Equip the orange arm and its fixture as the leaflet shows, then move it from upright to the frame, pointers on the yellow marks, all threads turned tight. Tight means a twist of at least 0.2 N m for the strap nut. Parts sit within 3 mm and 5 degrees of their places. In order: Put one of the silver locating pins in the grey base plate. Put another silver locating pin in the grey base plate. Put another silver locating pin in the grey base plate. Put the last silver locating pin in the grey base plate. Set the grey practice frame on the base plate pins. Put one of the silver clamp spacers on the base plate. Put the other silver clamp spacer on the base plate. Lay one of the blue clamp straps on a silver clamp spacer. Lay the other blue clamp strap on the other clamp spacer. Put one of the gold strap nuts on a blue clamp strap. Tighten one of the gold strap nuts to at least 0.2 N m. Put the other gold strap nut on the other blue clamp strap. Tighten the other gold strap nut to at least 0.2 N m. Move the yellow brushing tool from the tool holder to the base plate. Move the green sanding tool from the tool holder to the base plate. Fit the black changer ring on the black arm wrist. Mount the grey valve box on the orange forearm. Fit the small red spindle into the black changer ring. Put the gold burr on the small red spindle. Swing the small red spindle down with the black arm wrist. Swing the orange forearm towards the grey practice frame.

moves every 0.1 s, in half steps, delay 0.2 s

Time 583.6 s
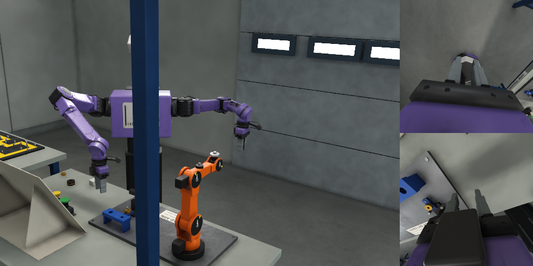C518 R390706653500600499438501578040e335605698 L562681739499600500452500412026e539635819

hold
hold
R498502499
hold
hold
hold
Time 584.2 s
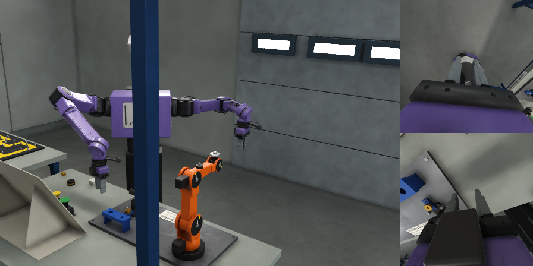C518 R390706654500600500438500578040e335605698 L563681739499600500452500412026e539635819

B500500499
B498500493
B495500480
R497500501 B490500464
R497500503500502500500 L496498498 B486501450
R495500502 B483501439
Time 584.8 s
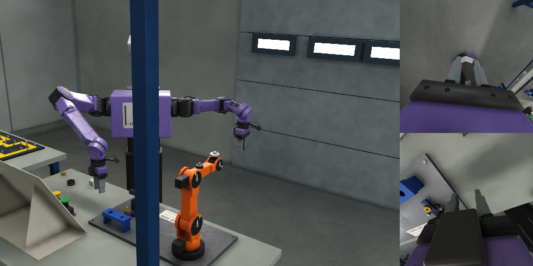C518 R385706656500600500440500580040e330605704 L561681735499600500449500414026e541635815

B481501430
B480501425
R499500502 L500500500 B479502421
B479502421
B479502425
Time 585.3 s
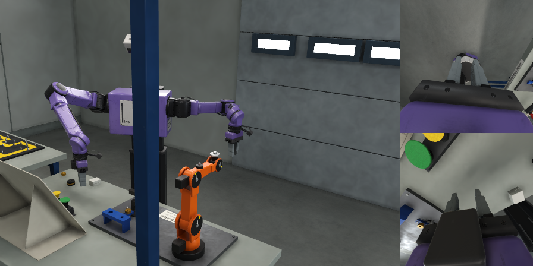C518 R356706676500600500461500592040e313605738 L545681713499600500430500428026e545635793

R500498500 B481501433
B484501442
B487501453
B491501466
R501502498 L502500501 B495500481
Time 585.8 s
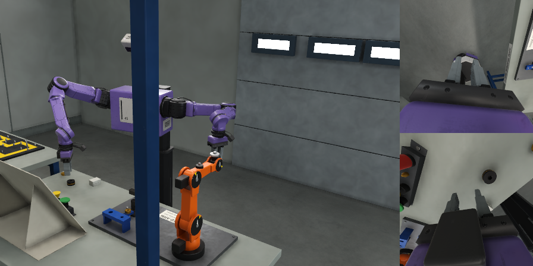C518 R331706705500600500485500599040e305605772 L524681694499600500415500447026e543635774

R503500497
hold
L503502499
hold
hold
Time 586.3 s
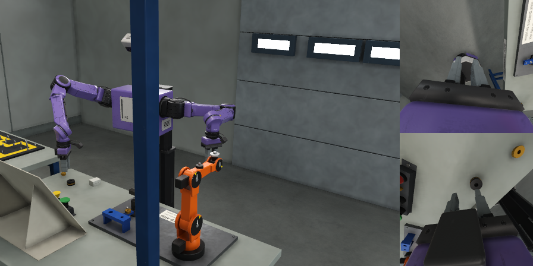C518 R328706711500600500489500599040e305605777 L520681691499600500413500451026e543635771

hold
hold
hold
R486484488500482500500
R466468471500462500500
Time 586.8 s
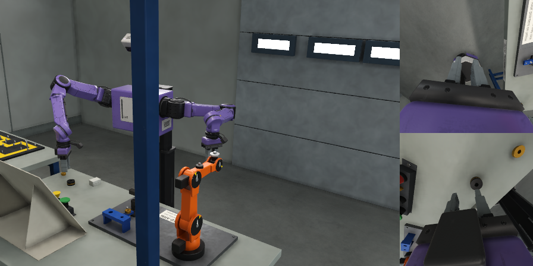C518 R328706710500600500489500599040e305605777 L520681691499600500413500451026e543635771

R434460451500434500500
R411468444500414500500e482542501
R392484462500402500500e471554512
R389500498500400500506e463550532
R413518553500398500500e452538565
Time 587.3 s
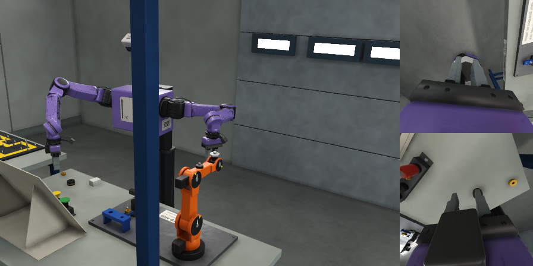C518 R313700701500600500443500582040e302611778 L520681691499600500413499451026e543635771

R450528596500398500500e447526593
R486536624500398500500e447522612
R508538629500398500500e456528612
R521544628500398500500e466534609
R529550624500398500500e476538607
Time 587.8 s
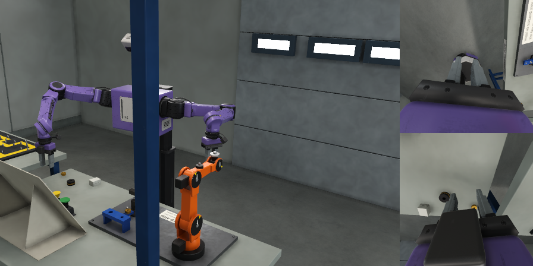C518 R302705718500600500403500524046e293617792 L520681691499600500413500451026e543635771

R532558617500398500500e485538595
R532564606502402501500e491540581
R526564578502416501500
R515560547502436501500
R507542520501462498500
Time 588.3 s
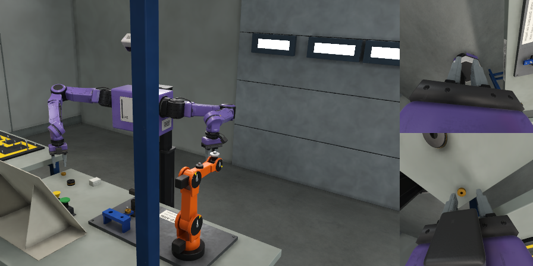C518 R308718746500600500418499443046e287627818 L520681691499600500413500451026e543635771

hold
hold
hold
hold
hold
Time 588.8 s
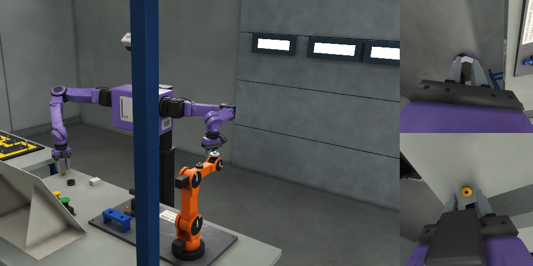C518 R309724748500600500428500430046e287628818 L520681691499600500413500451026e543635771

hold
R501516498
R503528499
R503536499501500503500
R501530498
R501520498
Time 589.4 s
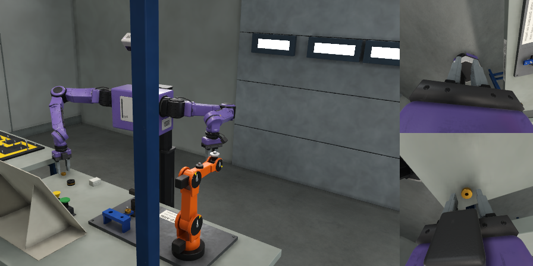C518 R309728748500600500428500431046e287629816 L520681691499600500413500451026e543635771

hold
hold
hold
R500500500498500499460
R500500500500500500460
R500500500500500500465
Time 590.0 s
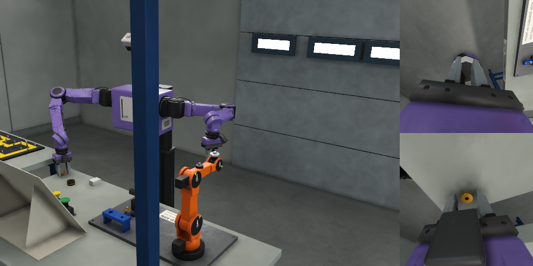C518 R310730748499600500428500431046e287630814 L520681691499600500413500451026e543635771

hold
R500486500
R503460499
R515432491
R536412480
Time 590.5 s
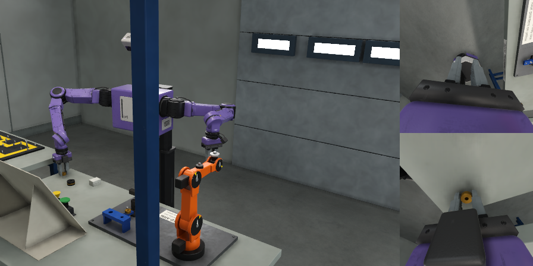C518 R310729748499600500428500431027e287629815 L520681691499600500413500451026e543635771

R562410465e503470471
R582422452e506468442
R597442443
R603460438
R606472437
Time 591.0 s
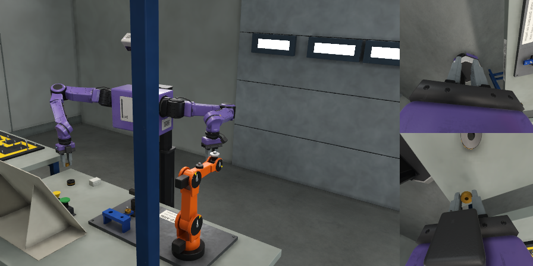C518 R321711741499600500428499431027e288622808 L520681691499600500413500451026e543635771

R605484439e538476390
R596490444e539486404
R579498455e533498425
R553500470
hold
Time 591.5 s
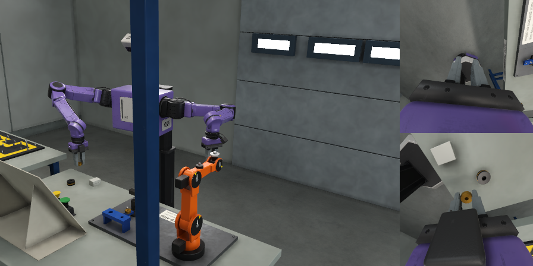C518 R344706728499600501428500431027e296616785 L520681691499600500413500451026e543635771

R508500497
hold
hold
hold
B502500503
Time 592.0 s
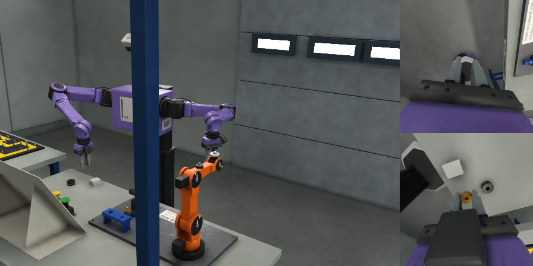C518 R349706725499600500428500431027e298617782 L520681691499600500413500451026e543635771

B507500513
B516500528
R500502496 L501502498 B524501544
R500502494 L502502496 B532502557
R502502494 B537502567
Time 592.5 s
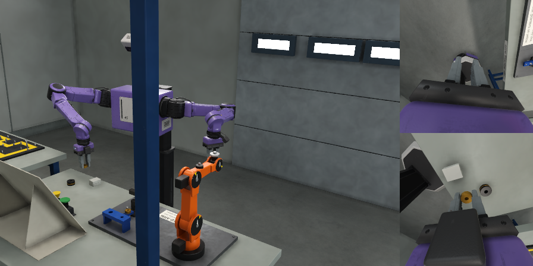C518 R350706721499600500430499428027e297617775 L522681692499600500414499448026e543635773

B542503572
L502500501 B544503577
B545503579
L502502501 B544503576
B541503572
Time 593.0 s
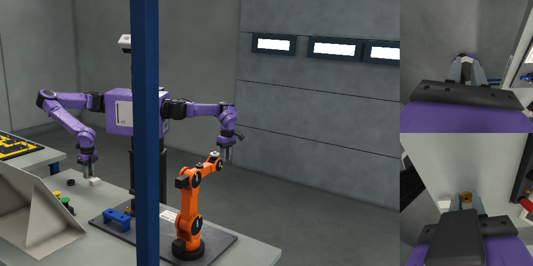C518 R369706684499600500451500413027e305617718 L542681702499600500431500428026e540635786

B536502564
B530502552
L499498502 B523501539
L497498501 B515501525
hold
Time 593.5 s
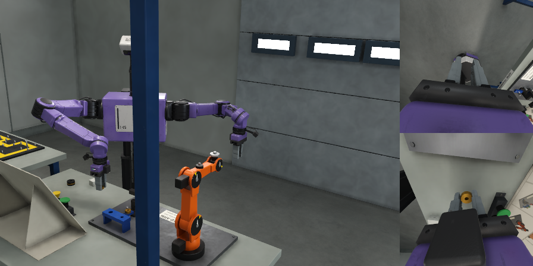C518 R392706657499600500473500404027e320617678 L557681714499600500449500414026e535635796

R497498503 L496498500
L497498501
hold
hold
R500498500500498500500
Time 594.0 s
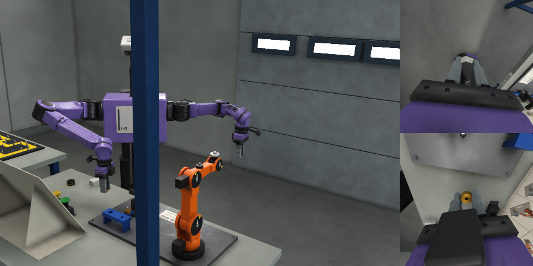C518 R395706654499600500475500403027e322617675 L558681715499600500451499413026e535635796

R501480507500482500500
R508464518500462500500
R532460537500436500500e512490496
R560472548500416500500e535500482
R588492543502404501500e564514466
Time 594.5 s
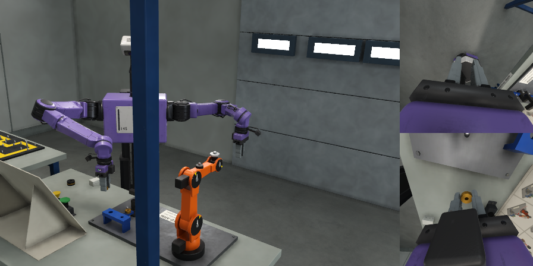C518 R395702656500600500489500401027e321615676 L558681715499600500451500413026e535635795

R605510524502400501500e587528458
R611524502501400498500e595542459
R612530490501400498500e596548466
R608534479499400497500e595554474
R606538474499400497500e596564481
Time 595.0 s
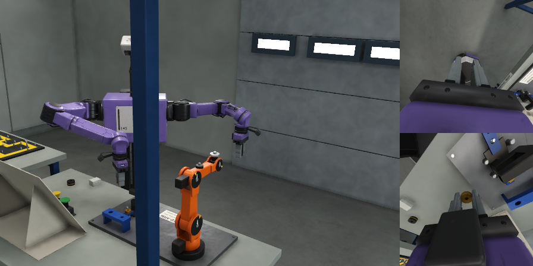C518 R414702662499600500554501416027e335619669 L558681715499600500451500413026e535635796

R599544469499400497500e588570491
R589548467499404497500e583570497
R562552476499418497500e555560503
R535548484499438497500e533548505
R511534494499464497500
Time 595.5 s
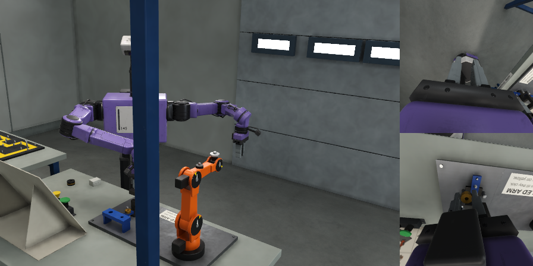C518 R438712656499600501599501485027e360635666 L558681715499600500451500413026e535635796

hold
R499504497498496499500
hold
hold
hold
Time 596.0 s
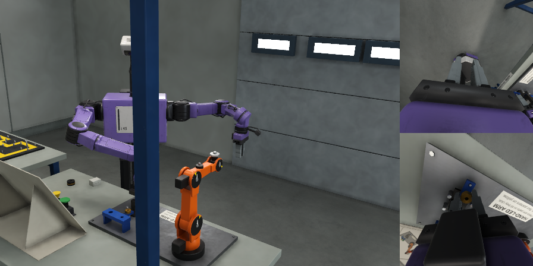C518 R441717655500600500600500507027e361639666 L558681715499600500451500413026e535635795

hold
R497500501
R497502501
R497506501
R498510499
R498512499
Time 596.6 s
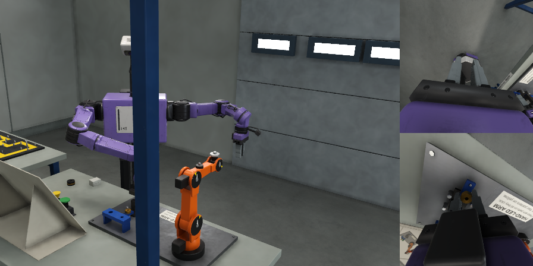C518 R441718655500600500600500507027e361639666 L558681715499600500451500413026e535635795

R500514500
hold
hold
R500500500
hold
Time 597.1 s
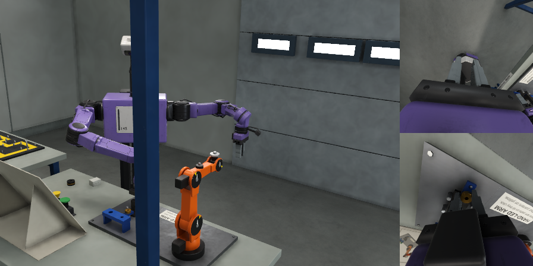C518 R441720655500600500600500507027e361640666 L558681715499600500451500413026e535635795

hold
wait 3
R498500499500544500500
R498500499500590500500e505480498
R498500499500622500500
R498500499500628500500e507476499
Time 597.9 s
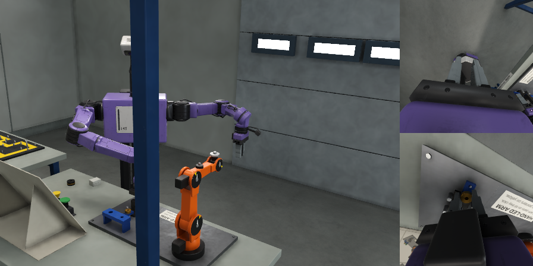C518 R441720655500600500599500484027e362638666 L558681715499600500451500413026e535635795

R498500499500628500500
R497500501500628500500e511472500
R497498501500628500500e513470499
R498498499500628500500
R497498501500630500500e514472502
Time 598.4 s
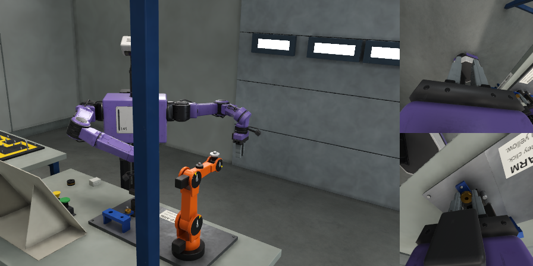C518 R441720655500600500540500408027e364632666 L558681715499600500451500413026e535635795

R497498501500630500500
R497498501502628501500e516468504
R497498501502628501500e517468505
R497498501500628500500
R497498501500628500500e523468507
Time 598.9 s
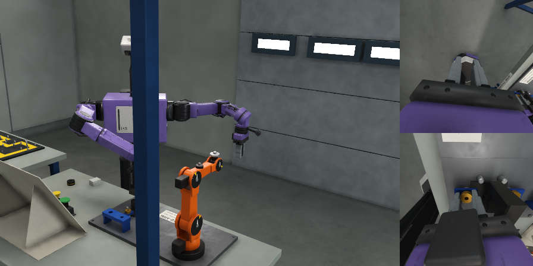C518 R441720655500600500444500417027e368625667 L558681715499600500451500413026e535635796

R497498501500628500500
R497498501502628501500e526466511
R497498501500628500500
R497498501500628500500e529466514
R498498499499630502500
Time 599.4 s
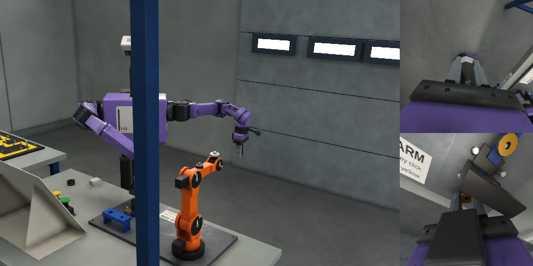C518 R441720655500600500400500503027e373617669 L558681715499600500451500413026e535635795

R498498499500622500500e525468517
R498498499500584500500
R498498499500540500500
hold
hold
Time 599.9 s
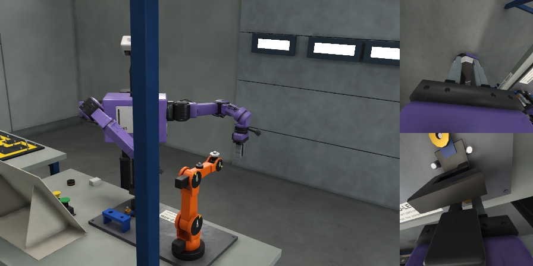C518 R441720655500600500430500572027e379611672 L558681715499600500451500413026e535635795

hold
R498498499500454500510
R498498499500406500500e476524486
R497498501500372500500
R499500502500366500500e465540481
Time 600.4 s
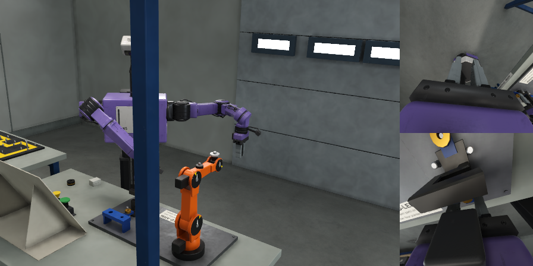C518 R441720655500600500415500553037e377613671 L558681715499600500451499413026e535635795

R500500500500366500500
R500500500500366500500e472546484
R500500500500366500500
R499502502500366500500e476540490
R500502500500366500500
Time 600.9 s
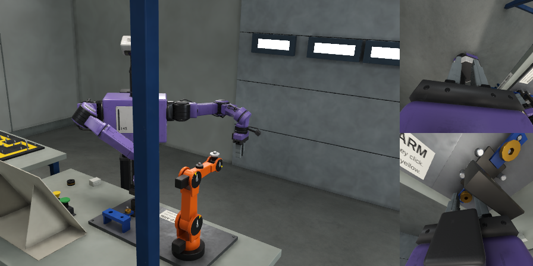C518 R441720655500600500407500463037e371619668 L558681715499600500451499413026e535635795

R500500500500366500500e479538494
R500500500500366500500
R500500500500366500500e483538495
R500500500500366500500
R500500500500366500500e486536498
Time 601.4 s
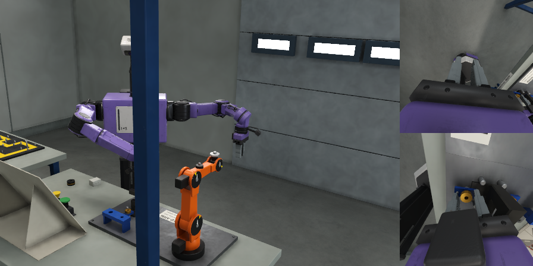C518 R441720655500600500497500400037e366629666 L558681715499600500451500413026e535635795

R500500500500366500500
R499500502500366500500e485532500
R500500500500366500500
R500500500501364498500e484532502
R500502500501366498500
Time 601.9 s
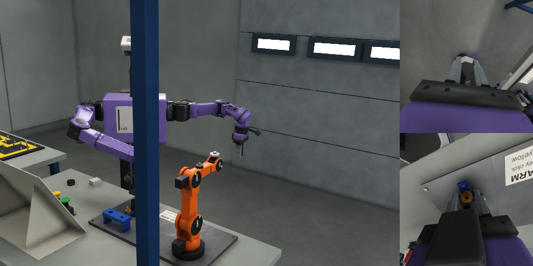C518 R441720655500600500579500439037e363635666 L558681715499600500451500413026e535635795

R500500500501366498500e490532503
R500500500498366499500
R500500500498366499500e492528503
R500500500500366500500
R500500500500374500500e494526504
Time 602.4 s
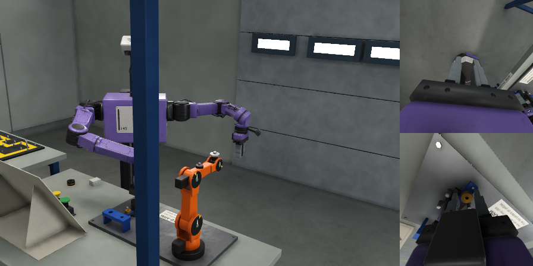C518 R441720655500600500588500548037e361642667 L558681715499600500451500413026e535635796

R498500499500412500500
R499500502500464500479
R500500500500536500500
R500500500500590500500e505486498
R500500500500624500500
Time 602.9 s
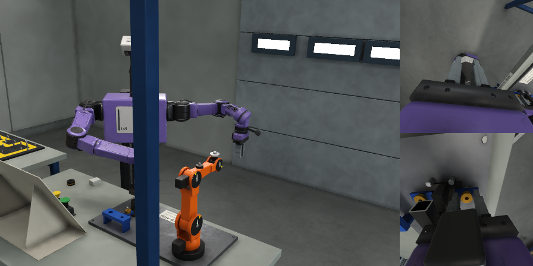C518 R441720655500600500552500585027e360645667 L558681715499600500451500413026e535635795

R500500500500634500500e503480497
R500500500500634500500
R498500499500634500500e508478497
R498500499500634500500
R498500499500636500500e507474499
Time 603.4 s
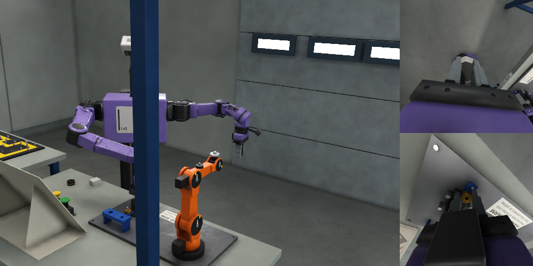C518 R441720655500600500600500502027e361640666 L558681715499600500451500413026e535635796

R498500499500634500500
R498500499500634500500e513474499
R498500499499634502500e511474500
R498500499499636502500
R498500499499634502500e514470502
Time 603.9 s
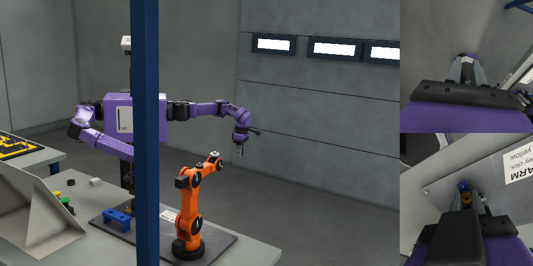C518 R441720655500600500551500414027e364634666 L558681715499600500451500413026e535635796

R496500500500634500500
R496498500500634500500e514464503
R497498501500636500500e517462505
R497498501501634503500
R497498501501634503500e523468507
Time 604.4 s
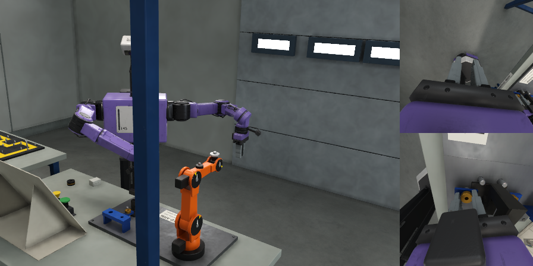C518 R441720655500600500451500413027e367626667 L558681715499600500451500413026e535635796

R497498501500634500500
R497498501500636500500e524464510
R497498501500634500500
R497498501500634500500e529464514
R497498501500634500500
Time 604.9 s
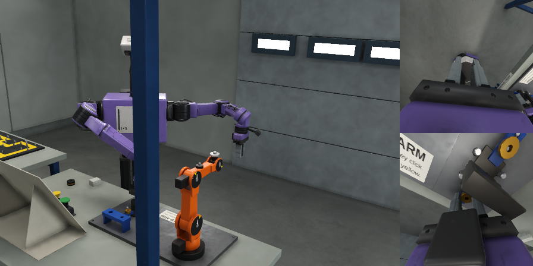C518 R441720655500600500400500499027e373618669 L558681715499600500451500413026e535635795

R497498501500628500500e530468517
R499498502500588500500
hold
R499498502500510500500
hold
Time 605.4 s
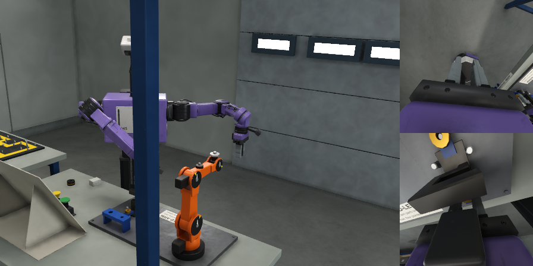C518 R441720655500600500429500571027e378612672 L558681715499600500451500413026e535635795

hold
R499498502500454500510
R499498502500410500509e476526486
R499498502500376500500
R498500499500370500500e466540482
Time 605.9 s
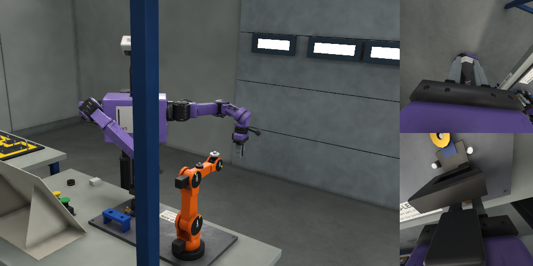C518 R441720655500600500421500561036e378612672 L558681715499600500451500413026e535635795

R498500499500368500500
R498500499500368500500e471540486
R500500500500370500500
R500500500500370500500e476540490
R500500500500370500500
